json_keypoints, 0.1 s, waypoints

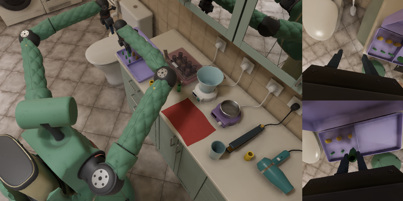R 776 317 942, 14 -4 -99, -28 -96 0, 23. L 823 544 977, 8 -1 -100, -20 -98 -1, 60. Base. Camera 13 -597 1990, 42 40 -81, 65 -76 -3
{"right": {"points": [760.0, 320.8, 1061.0, 782.3, 337.4, 942.3, 770.1, 295.7, 942.1]}, "left": {"points": [813.3, 545.1, 1096.4, 815.4, 504.7, 976.6, 831.0, 582.7, 977.0]}, "base": [0.0, 0.0, 0.000]}

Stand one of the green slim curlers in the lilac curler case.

{"right": {"points": [758.4, 323.8, 1030.6, 778.6, 334.6, 911.6, 769.3, 303.0, 911.7]}, "left": {"points": [813.2, 545.4, 1096.3, 815.3, 504.8, 976.6, 831.3, 582.7, 976.8]}}
